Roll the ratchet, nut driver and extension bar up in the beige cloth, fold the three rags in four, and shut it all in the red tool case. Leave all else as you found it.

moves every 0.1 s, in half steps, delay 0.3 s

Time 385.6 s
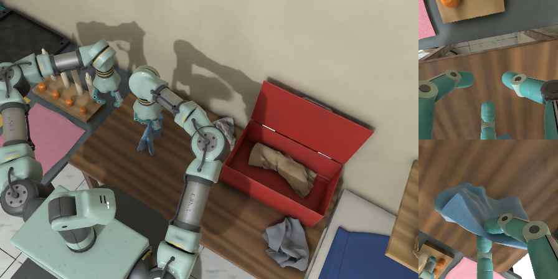C558 R476768424503600505457505410065t500395633i509499641m493498640e522708368 L436783459500600499518501598040t500528647i524486646m476486647e373727427

R551458484503502498500e532474476
R561452482e538472470
R565448480503502498500
R568446478
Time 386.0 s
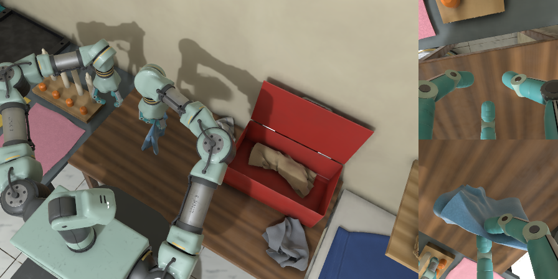C558 R483763422504600505457506410065t500395633i509499641m493498640e526705365 L436783459500600499518501598040t500528647i524486646m476486647e373727427

R571446479503502498500
R571446479
R571446479503502498500
R571444479
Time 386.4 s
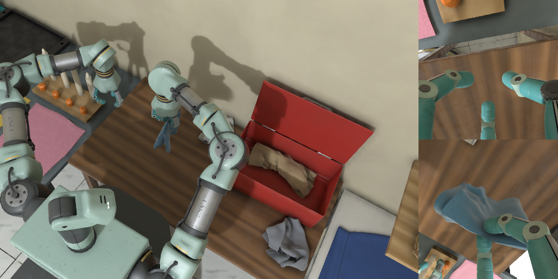C558 R494754420504600507456508411065t500395633i509499641m493498640e534700359 L436783459500600499518501598040t500528647i524486646m476486647e373727427

R571446479503502498500
R571450479
R571458479
R572466481502502499500
